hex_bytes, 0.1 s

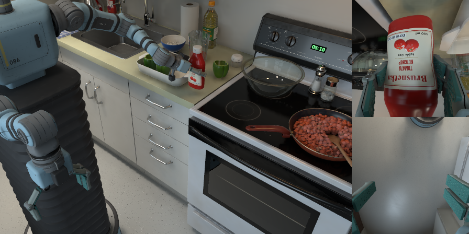R -282 651 516, 1 100 0, 66 0 75, 120. L 99 743 1337, 69 55 47, -57 0 82, 76. Camera 867, 0 60 80, 100 0 0

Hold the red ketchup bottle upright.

7D283E8017EC7C58300007DE77275B84F80084372B
